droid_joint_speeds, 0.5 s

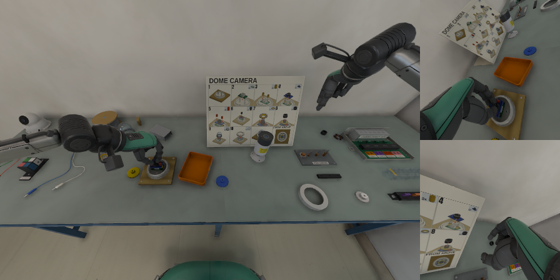R joints 81 61 -51 94 49 -86 53, 632 -387 903, 1 0 -100, 87 -49 1, 20, tips 14 23 125, 15 70 126, 6 44 74, -10 41 66, -21 39 59. L joints 102 77 -100 126 75 -44 10, 474 191 781, 1 1 -100, -73 68 0, 5, tips 16 -36 124, 24 -55 124, 7 -59 126, -10 -40 63, -21 -39 57. Torso joints 143. Base. Head 0 32. Camera 202 0 1177, 68 0 -74, 0 -100 0

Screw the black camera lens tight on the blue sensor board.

[0.00, 0.00, 0.00, 0.00, 0.00, 0.00, 0.00, 0.80, 0.000, 0.000, 0.000, 0.000, 0.000, 0.000, 0.000, 0.000, 0.000, 0.000, 0.000, 0.000, 0.000, 0.000, 0.000, -0.15, -0.38, 0.24, -0.71, 1.37, -0.69, -2.47, 1.00, 0.000, 0.000, 0.000, 0.000, 0.000, 0.000, -0.001, 0.003, 0.000, 0.000, 0.000, -0.005, -0.001, -0.001, -0.005, 0.000, 0.000, 0.000, 0.000, 0.00, 0.00]
